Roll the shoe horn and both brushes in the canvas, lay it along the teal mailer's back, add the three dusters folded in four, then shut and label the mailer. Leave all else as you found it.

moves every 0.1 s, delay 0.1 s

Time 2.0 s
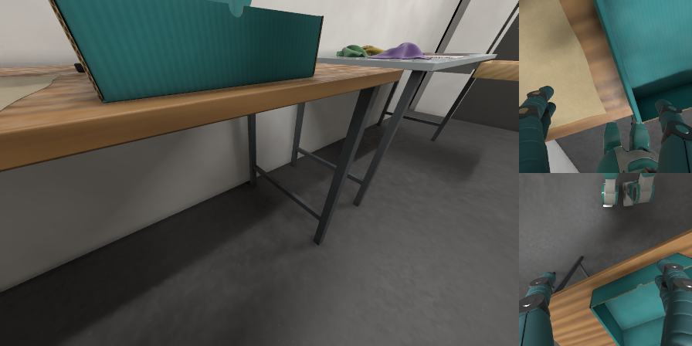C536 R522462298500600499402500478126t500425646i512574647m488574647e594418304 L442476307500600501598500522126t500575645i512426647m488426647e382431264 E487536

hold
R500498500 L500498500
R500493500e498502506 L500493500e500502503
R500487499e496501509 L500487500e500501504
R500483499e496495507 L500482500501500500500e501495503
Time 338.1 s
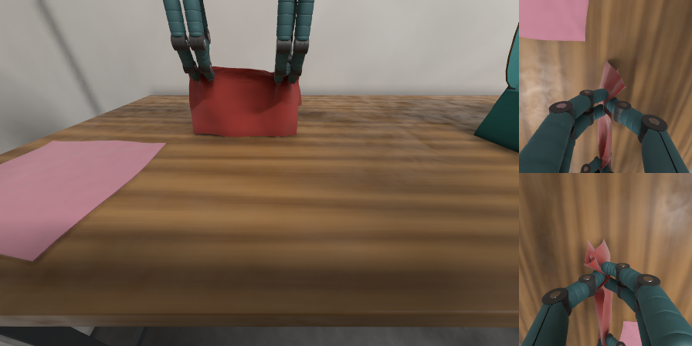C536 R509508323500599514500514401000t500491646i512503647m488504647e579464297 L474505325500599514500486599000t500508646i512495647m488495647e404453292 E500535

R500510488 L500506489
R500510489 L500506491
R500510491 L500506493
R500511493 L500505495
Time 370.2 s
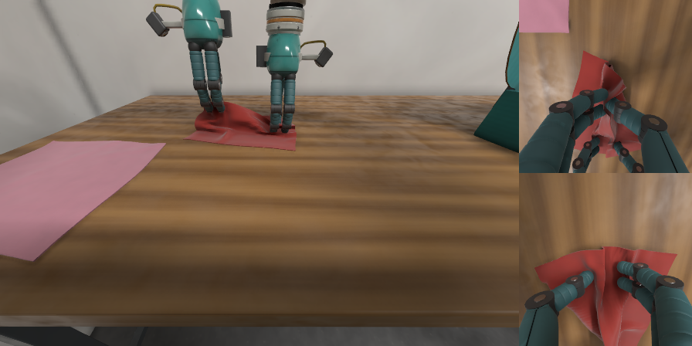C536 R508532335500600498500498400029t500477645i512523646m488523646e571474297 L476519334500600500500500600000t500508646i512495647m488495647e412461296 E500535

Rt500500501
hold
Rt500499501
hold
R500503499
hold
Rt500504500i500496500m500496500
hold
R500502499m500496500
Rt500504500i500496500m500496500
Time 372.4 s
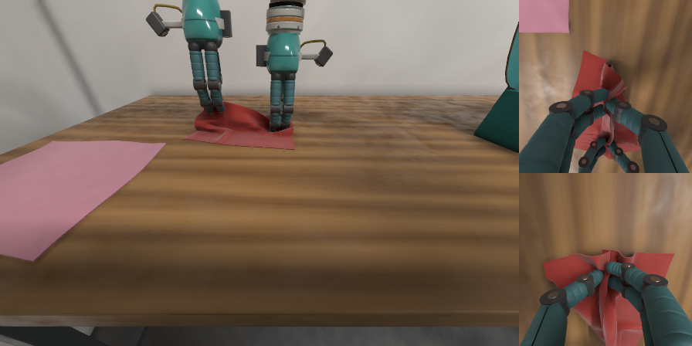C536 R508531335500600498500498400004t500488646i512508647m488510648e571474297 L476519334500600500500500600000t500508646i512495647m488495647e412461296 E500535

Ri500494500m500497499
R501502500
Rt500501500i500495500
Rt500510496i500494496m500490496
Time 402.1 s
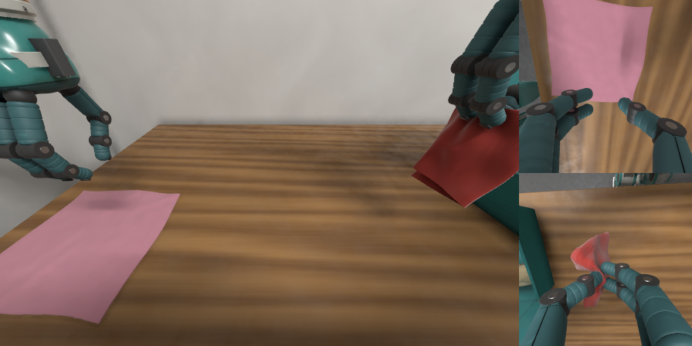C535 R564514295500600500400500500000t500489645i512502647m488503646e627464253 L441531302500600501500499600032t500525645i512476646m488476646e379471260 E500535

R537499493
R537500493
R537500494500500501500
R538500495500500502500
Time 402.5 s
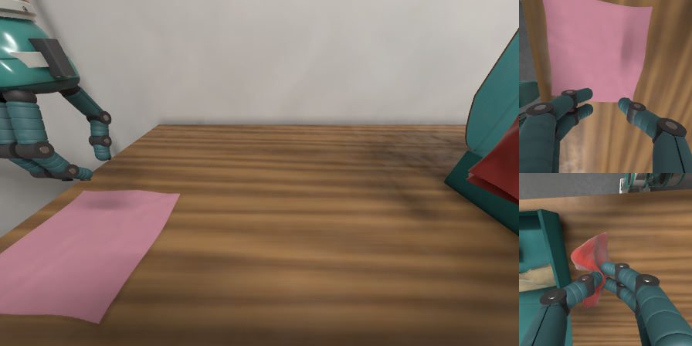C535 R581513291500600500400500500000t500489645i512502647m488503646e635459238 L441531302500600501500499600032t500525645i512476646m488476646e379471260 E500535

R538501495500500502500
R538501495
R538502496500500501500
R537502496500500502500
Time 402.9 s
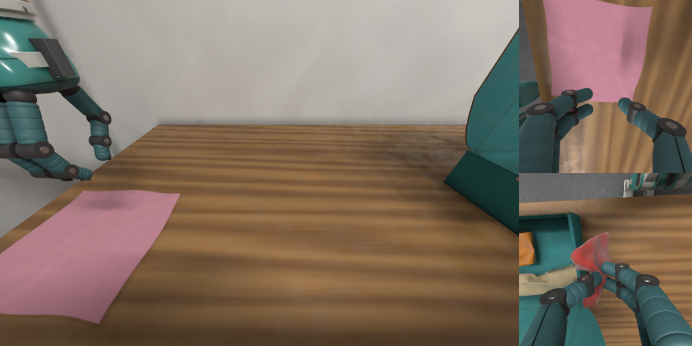C535 R598514289497600500400497500000t500489645i512502647m488503646e637451224 L441531302500600501500499600032t500525645i512476646m488476646e379471260 E500535

R536503496500500502500
R537508497500500503500
R538514497500500504500
R530520498500500505500
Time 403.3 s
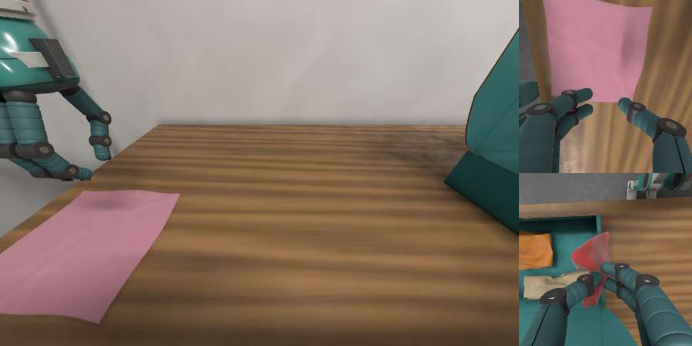C535 R614517288493600500400493500000t500489645i512502647m488503646e637445216 L441531302500600501500499600032t500525645i512476646m488476646e379471260 E500535

R519525499500500504500
R509527500500500503500
R502527500500500503500
R498522500
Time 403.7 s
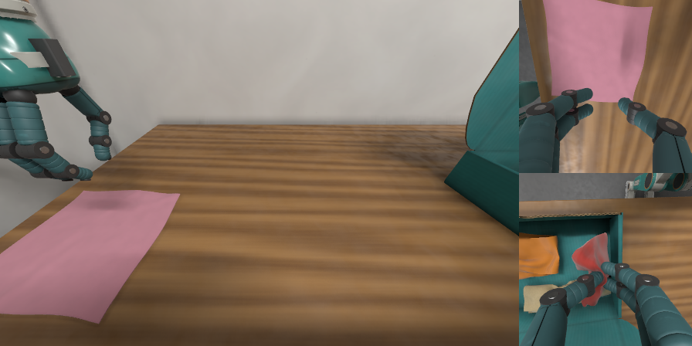C535 R621527287486599500401486500000t500489645i512503647m488503646e638448217 L441531302500600501500499600032t500525645i512476646m488476646e379471260 E500535

R497517500500500501500
R498509500
hold
hold
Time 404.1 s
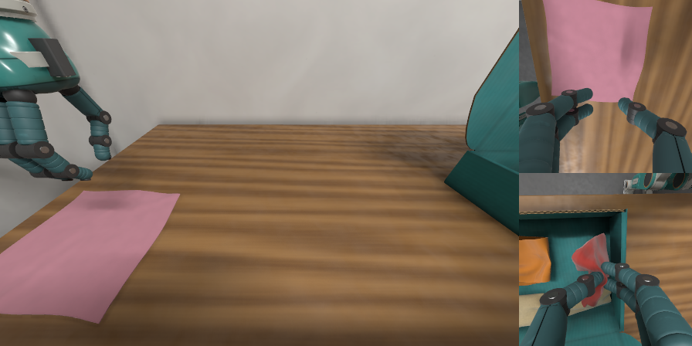C535 R620533287485599500401485500000t500489645i512503647m488503646e638450218 L441531302500600501500499600032t500525645i512476646m488476646e379471260 E500535

hold
hold
hold
hold
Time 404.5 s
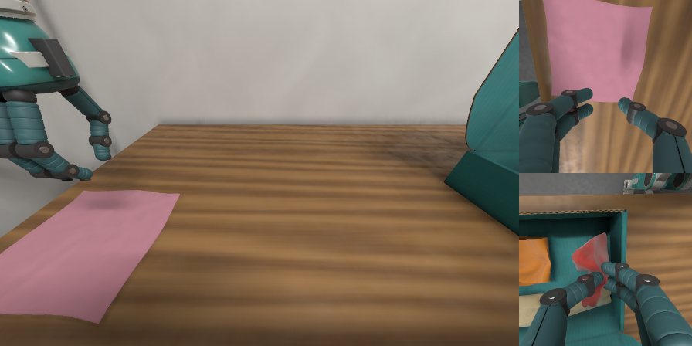C535 R620533287485599500401485500000t500489645i512503647m488503646e638450218 L441531302500600501500499600032t500525645i512476646m488476646e379471260 E500535

hold
hold
hold
R500503500
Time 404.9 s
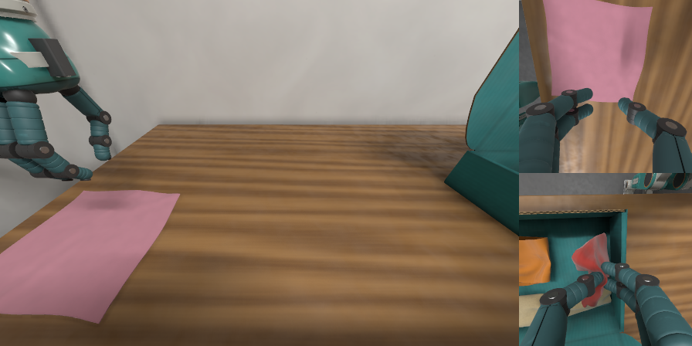C535 R620533287485599500401485500000t500489645i512503647m488503646e638450218 L441531302500600501500499600032t500525645i512476646m488476646e379471260 E500535

R500506500
R500509501
R501511501501500500500
R502513500501500501500
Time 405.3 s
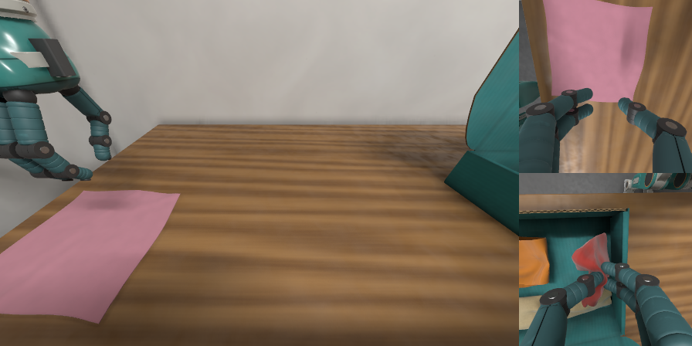C535 R620536287485599500401485500000t500489645i512503647m488503646e639452219 L441531302500600501500499600032t500525645i512476646m488476646e379471260 E500535

R504513500
R508511500500499501500
R513510500500499501500
R514510501500500501500
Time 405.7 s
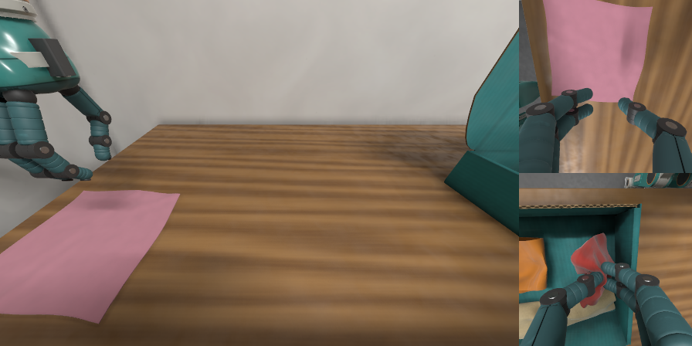C535 R623542287483599500401483499000t500489645i512503647m488503646e639454219 L441531302500600501500499600032t500525645i512476646m488476646e379471260 E500535

R513511500500500501500
R512511500500500501500
R512511500500500501500
R512511500500500502500
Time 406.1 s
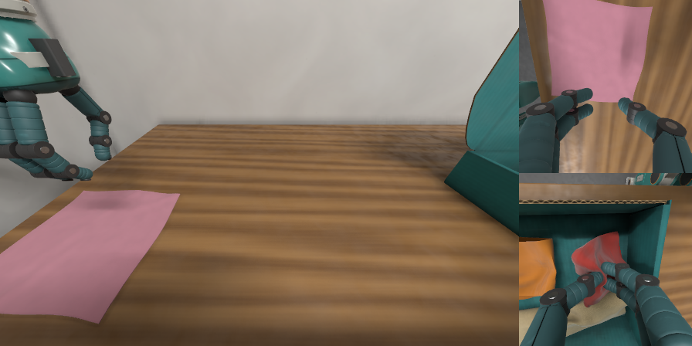C535 R629546287481598500402481499000t500489645i512503647m488503646e639457220 L441531302500600501500499600032t500525645i512476646m488476646e379471260 E500535

R512511500
R512511500500500501500
R512510500500500502500
R512511500e500507504
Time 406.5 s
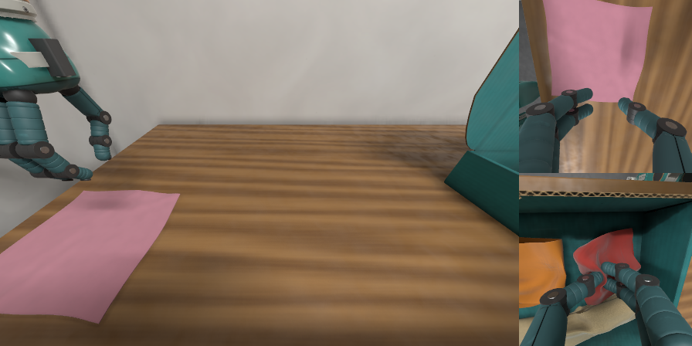C535 R634551287479598500402479499000t500489645i512503647m488503646e640461221 L441531302500600501500499600032t500525645i512476646m488476646e379471260 E500535

R512511500500500501500e500507505
R511509501500500501500e500507504
R509508500500500501500e500507503
R507506500501500501500e500505502
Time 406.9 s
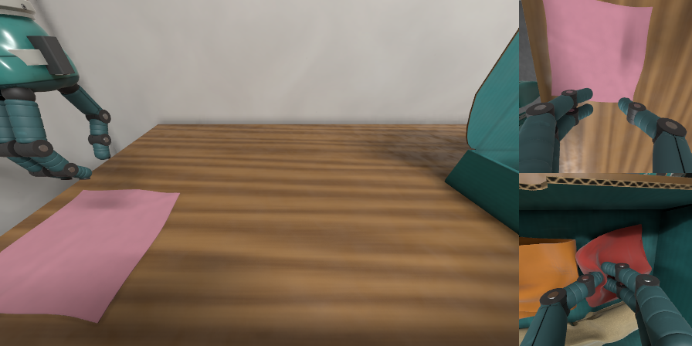C535 R637553285477597500403477499000t500489645i512503647m488503646e639461221 L439529298500600501499499600032t500525645i512476646m488476646e377468256 E500535

R505503501
R502503499
R501502499499500500500
hold
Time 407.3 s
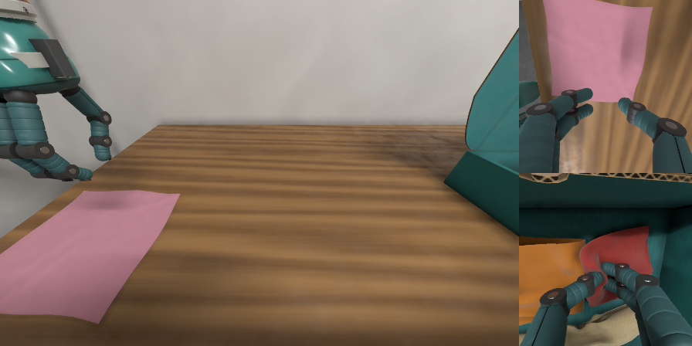C535 R641557287476597500403476499000t500489645i512503647m488503646e640465224 L441531302500600501500499600032t500525645i512476646m488476646e379471260 E500535

hold
R501500500t500523487i500480489
R503499500t500516491i500489493m500492494
R504499500t500500497i500506498m500507499
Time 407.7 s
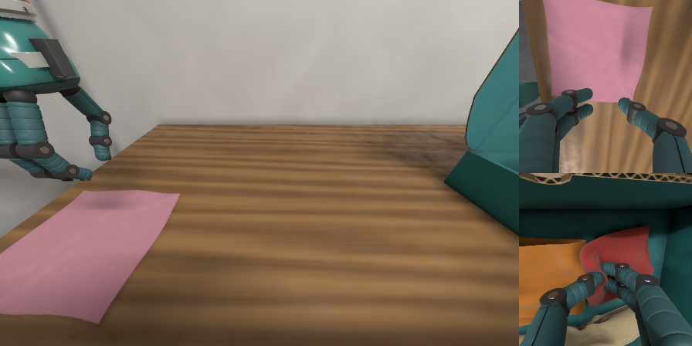C535 R642557287476597500403476499000t500489645i512503647m488503646e640465224 L441531302500600501500499600032t500525645i512476646m488476646e379471260 E500535

R505499500t500489500i500517499m500518500
R506499500t500486501i500520500m500520501
R507498500t500486502i500519501m500517502
R505499500t500494501i500509501m500507501
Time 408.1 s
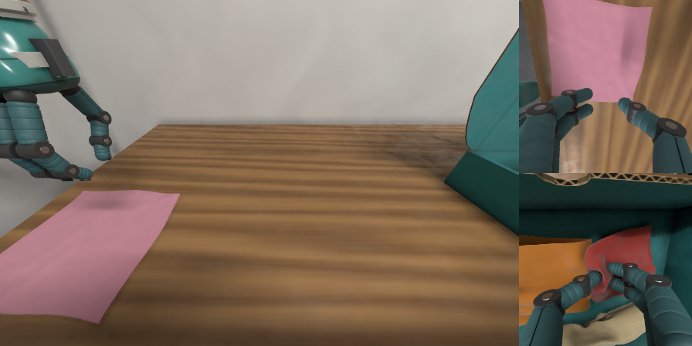C535 R644556287476597500403476499021t500480645i512518646m488519646e640466224 L441531302500600501500499600032t500525645i512476646m488476646e379471260 E500535

R504499500
Ri500499500
hold
hold
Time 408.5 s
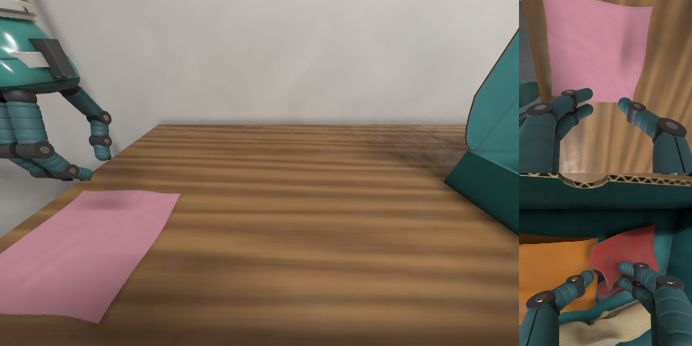C535 R645556287476597500403476499030t500476646i512523646m488523647e639466224 L441531302500600501500499600032t500525645i512476646m488476646e379471260 E500535

R502500500500500499500
R504500501500500497500
R505499501500501495500
R505497500500501494500
R505491499500500492500
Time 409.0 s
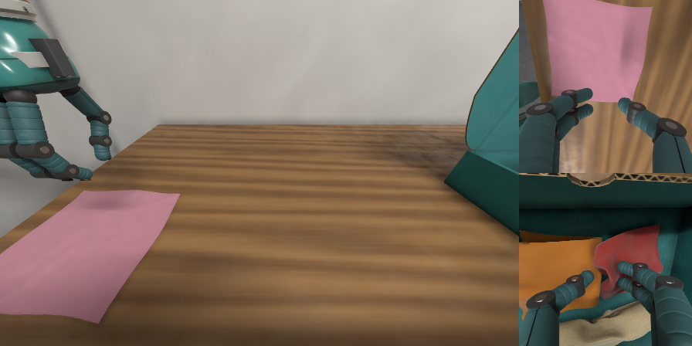C535 R647556287480598500402480500030t500476646i512523646m488523647e639465224 L441531302500600501500499600032t500525645i512476646m488476646e379471260 E500535

R503485500500500492500
R502480500500499493500
R499478500500498494500
R496478501500498496500
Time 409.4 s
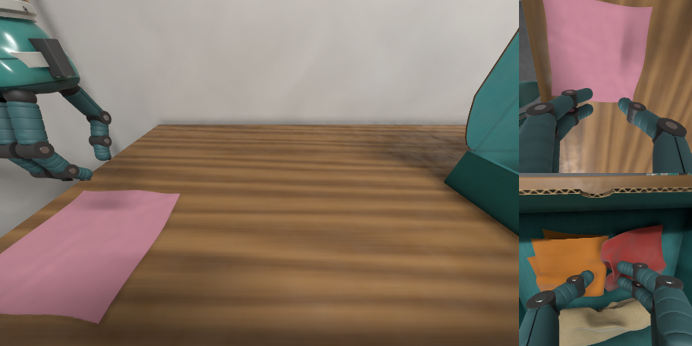C535 R649549287492600500400492499030t500476646i512523646m488523647e639458221 L441531302500600501500499600032t500525645i512476646m488476646e379471260 E500535

R494478501500497497500
R491477501500497498500
R488477502500497498500
R487479502500497498500
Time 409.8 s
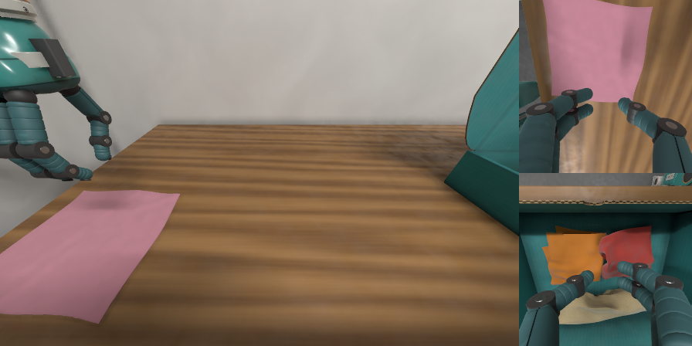C535 R646540288497600500400497495030t500476646i512523646m488523647e639454219 L441531302500600501500499600032t500525645i512476646m488476646e379471260 E500535

R487482502500498498500
R489486501
R492490501500499499500
R496496501
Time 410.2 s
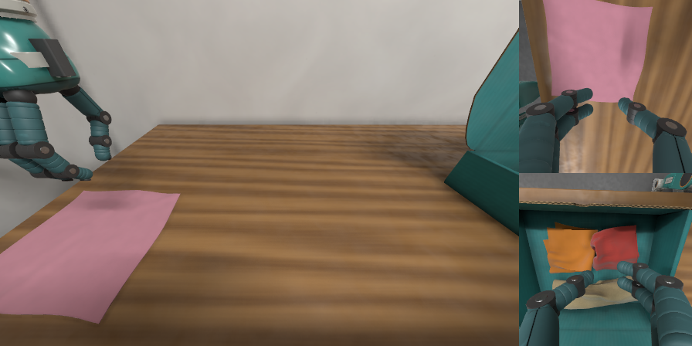C535 R640531288500600500400500492030t500476646i512523646m488523647e638449218 L441531302500600501500499600032t500525645i512476646m488476646e379471260 E500535

hold
R500500500
hold
R499500500t500496500i500504500m500504500 Lt500503500i500497500m500496500
R494499500500498500500 L499500500
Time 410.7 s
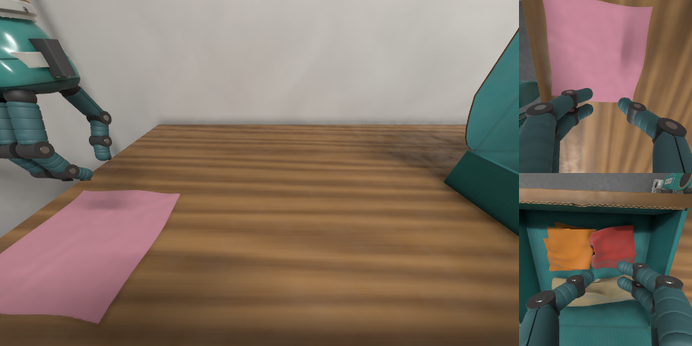C535 R639531289500600500400500491030t500476646i512523646m488523647e638449218 L441531302500600501500499600032t500525645i512476646m488476646e379471260 E500535

R488498501500497500500t500496500i500504500 L498500500m500497500
R481496501500496500500 L497501500
R474494501500494501500 L496501499
R468493502500493500500 L495501499
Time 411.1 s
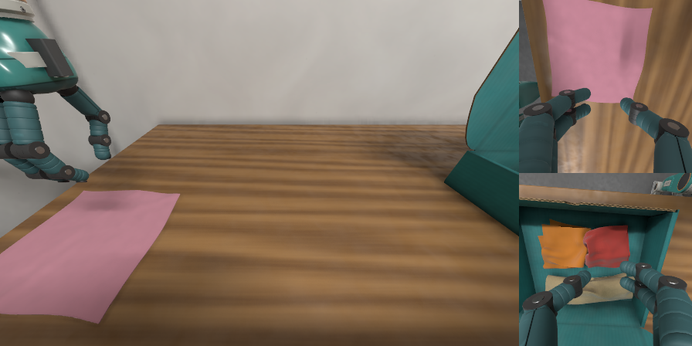C535 R633529289500600500401500486038t500472646i512527646m488527647e638449218 L440531302500600501500499600038t500528645i512473646m488473647e378470259 E500535

R464493503500492500500 L495501499499500500500
R463494503500491500500 L495501500
R463495502500492500500 L494501500
R462496503500492501500 L494501499
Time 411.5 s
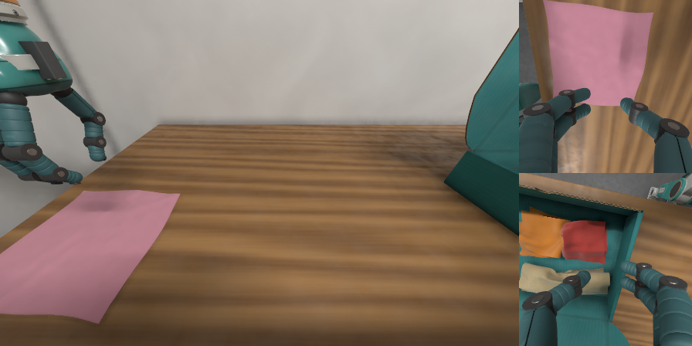C535 R619527290500600500403500475038t500472646i512527646m488527647e638451220 L438532302500600500500500600038t500528645i512473646m488473647e377470258 E500535

R462497503500491501500 L495501499
R463499503499491500500 L495501499
R463500504499492500500e497514522 L494501500
R463501505500492500500e495513524 L494501500
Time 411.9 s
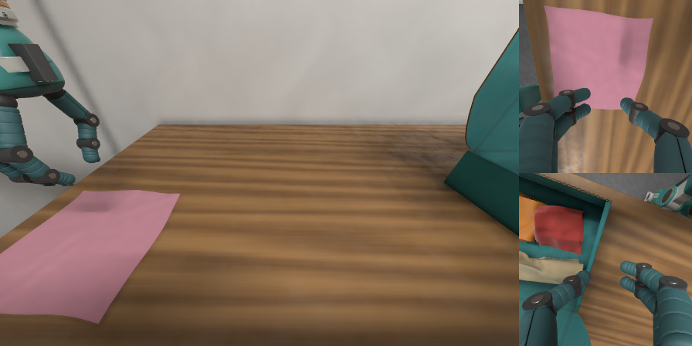C535 R601526292500600500408500461038t500472646i512527646m488527647e637457229 L435532301500600500500500600038t500528645i512473646m488473647e375470256 E500535

R462501506500491500500 L495501499
R463500506500491500500 L495500499
R463501506500491500500 L494501498
R463501507500492500500 L494501499
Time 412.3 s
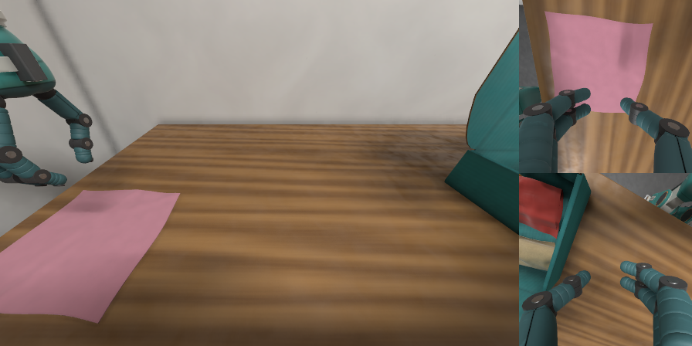C535 R584524291500600500413500450038t500472646i512527646m488527647e634461236 L431530297500600500499500600038t500528645i512473646m488473647e373467250 E500535

R462501507500492500500 L494501499
R462502506500491500500 L494502499
R462502506500491501500 L495502498
R462502506500492501500 L495502498
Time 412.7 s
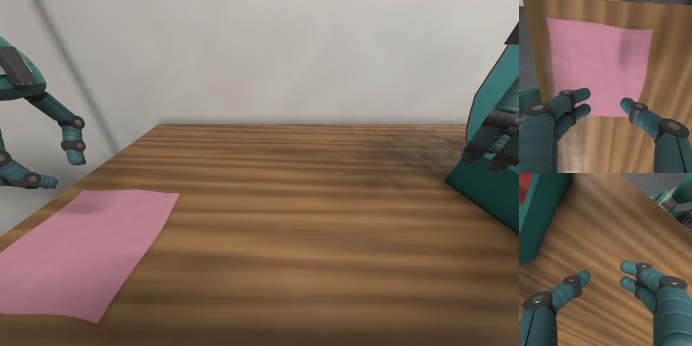C535 R568524294500600500421500439038t500472646i512527646m488527647e627468250 L428531297500600500499500600038t500528645i512473646m488473647e372467248 E500535

R463502505500492500500 L494501499
R463502504500491500500 L494501499
R462502503500491500500 L494502499
R462502502500492500500 L494502499
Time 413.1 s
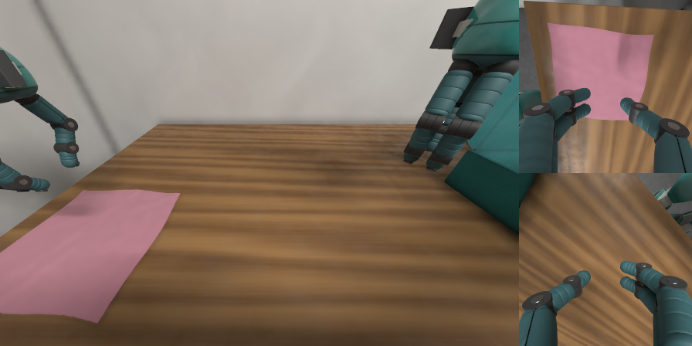C535 R549525296500600500431499428038t500472646i512527646m488527647e613475265 L426532296500600500499500600038t500528645i512473646m488473647e370466246 E500535

R463502501500492500500 L494502499
R463503500500492500500 L494502498
R463503499500492500500 L494502498
R462504498500492500500 L494502499
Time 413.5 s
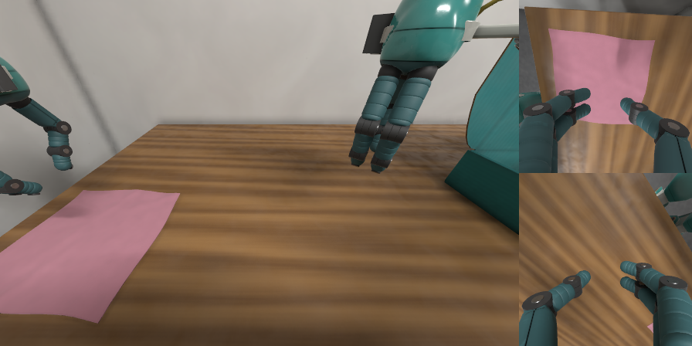C535 R532527297500600499440499420038t500472646i512527646m488527647e600478274 L423533295500600500499500600038t500528645i512473646m488473647e369466244 E500535

R462504499500492501500e469501516 L493503499
R463505499500492501500e469501514 L493503498
R463504499501492500500 L494503498
R463505498500492500500 L494503498500501500500
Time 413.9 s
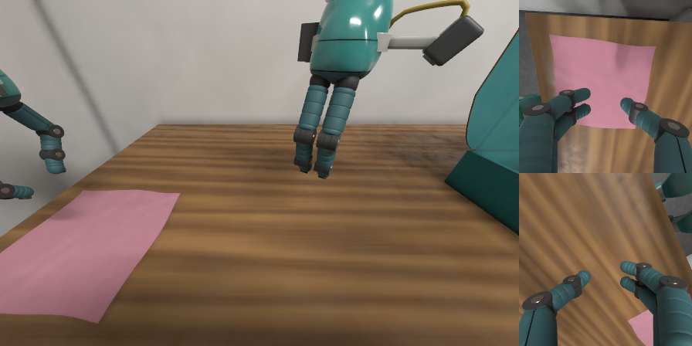C535 R516529296500600499451499413038t500472646i512527646m488527647e585479281 L420534294500600500499500600038t500528645i512473646m488473647e368465242 E500535

R462506498500492500500 L493503499
R462506498500492500500 L493503498
R463506497500493501500 L494504498
R463507497501492501500 L494504498
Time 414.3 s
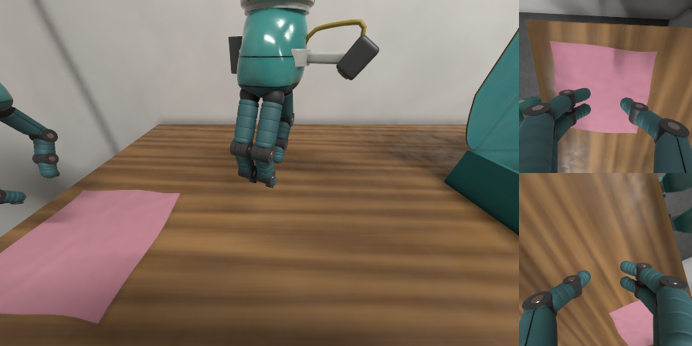C535 R499531295500600499462499408038t500472646i512527646m488527647e570480284 L417535294500600500500500600038t500528645i512473646m488473647e367465239 E500535

R463507497501492500500 L494504499
R463507497500492500500 L494503499
R463507497500493500500 L494504498500501500500
R463507497500493500500 L494504498
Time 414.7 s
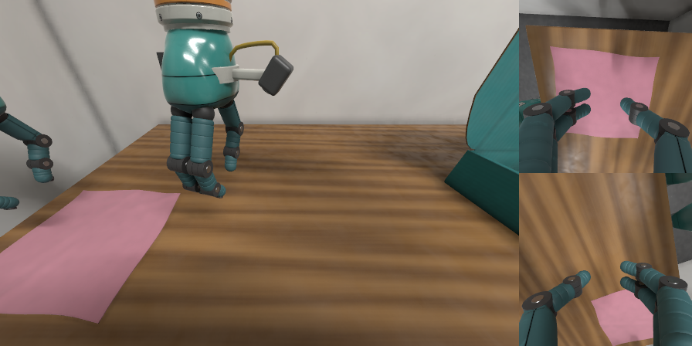C535 R482534294500600499473499404038t500472646i512527646m488527647e553481285 L415537293500600500500500600038t500528645i512473646m488473647e366465238 E500535

R464507497500493501500 L495504498
R464509496500493501500 L495504499
R464509495500493500500 L495505499500501500500
R464509495501492500500 L495506498
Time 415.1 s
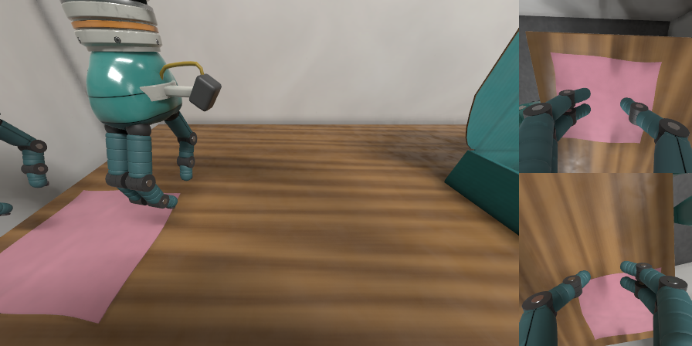C535 R466538292500600499484499401038t500472646i512527646m488527647e537481282 L412539292500600500501500600038t500528645i512473646m488473647e366465236 E500535

R464510494501493500500 L495506498
R468510495500494501500 L496505498
R472508495500494501500 L496504499
R480506497500496500500 L497503499500501500500
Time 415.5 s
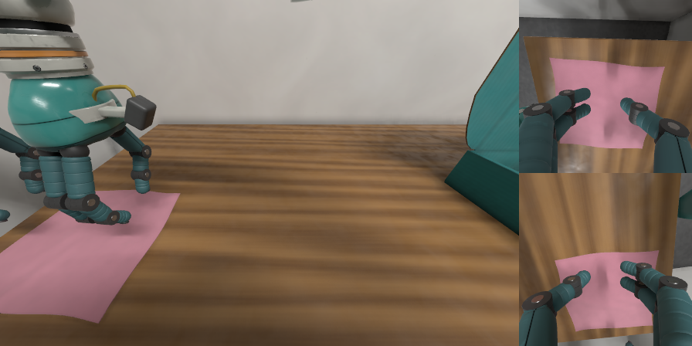C535 R453542290500600499493499400038t500472646i512527646m488527647e526482278 L410541292500600500502500600038t500528645i512473646m488473647e365465235 E500535

R486504497501497500500 L498502499
R493502498
hold
hold
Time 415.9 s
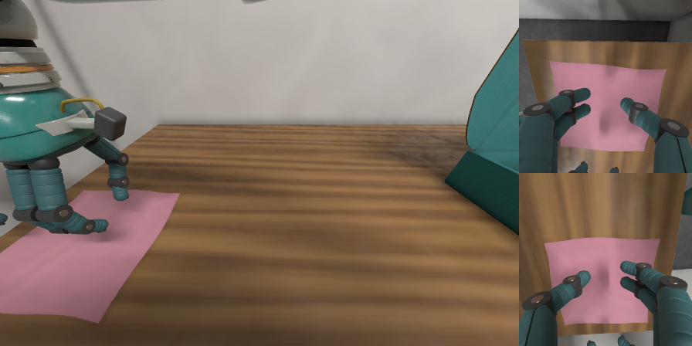C535 R446544289500600500498500400038t500472646i512527646m488527647e519481274 L410542291500600500503500600038t500528645i512473646m488473647e365465235 E500535

R500503500 L501503500
R500506500499501500500 L501506500
R501509500 L501509500
R501510501499500501500 L501510500
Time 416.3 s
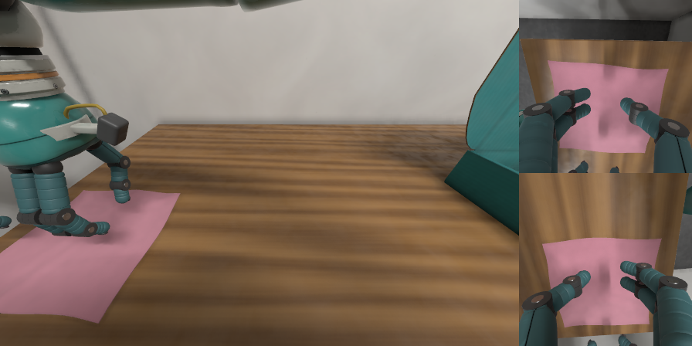C535 R446546289500600499497499400038t500472646i512527646m488527647e519483274 L410545291500600500503500600038t500528645i512473646m488473647e365466235 E500535

R500511501499500501500 L501511500499501500500
R500512501499501500500 L501511500
R500512500 L500512500e502503503
R501511500 L500512500
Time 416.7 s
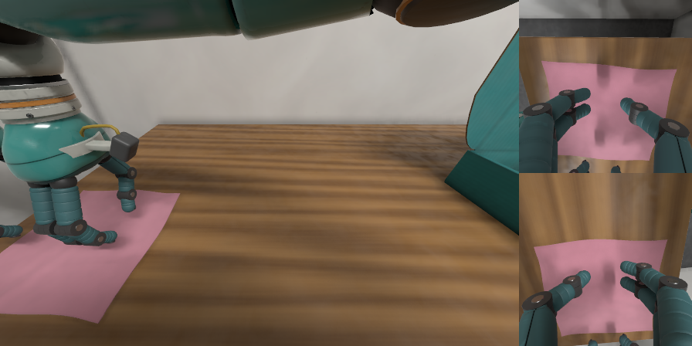C535 R446551289500600497496497400038t500472646i512527646m488527647e518486272 L410550291500600499503501600038t500528645i512473646m488473647e366469236 E500535

R500511500499501500500 L500511500
R500512500 L501512499
R500512500 L500511500500501500500
R500511500 L500510500
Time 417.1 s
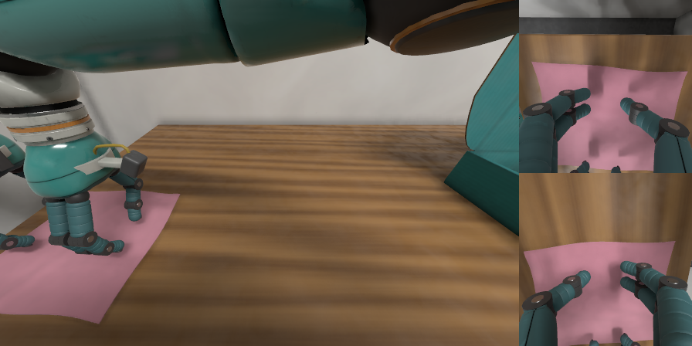C535 R448558293500600497495497400038t500472646i512527646m488527647e519489274 L412556295500600499504501600038t500528645i512473646m488473647e367473242 E500535

R500509500 L500509500
R500506501 L500506500
R500503500 L500503500
R500501500
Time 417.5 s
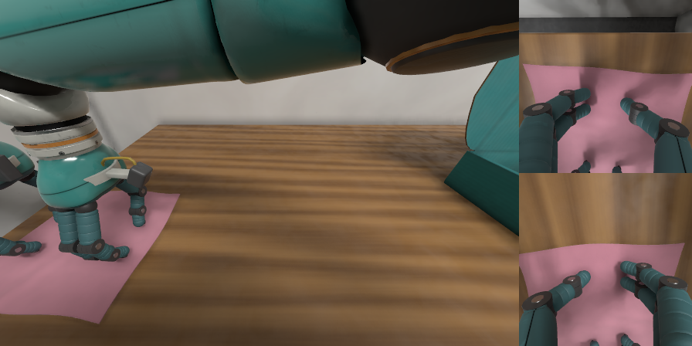C535 R448561293500600497495497400038t500472646i512527646m488527647e518492273 L412560295500600499505501600038t500528645i512473646m488473647e368475242 E500535

hold
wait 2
R500501500 L500501500
L500502500
R500502500 L500502500
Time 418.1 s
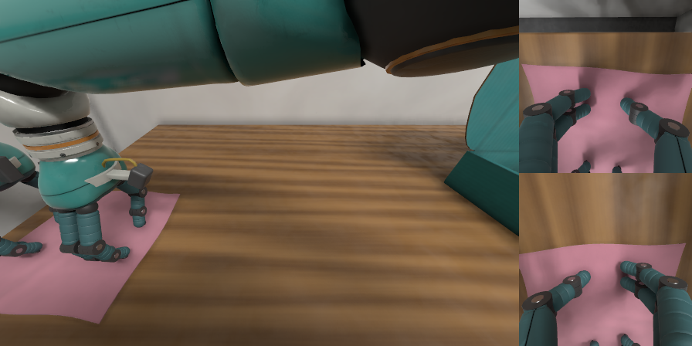C535 R448562293500600497495497400038t500472646i512527646m488527647e518492273 L412560295500600499505501600038t500528645i512473646m488473647e368475242 E500535

R500502500 L500502500
L500502500
L500503500
R500502500
L500502500t500501501
hold
Lt500502501
hold
R500502500
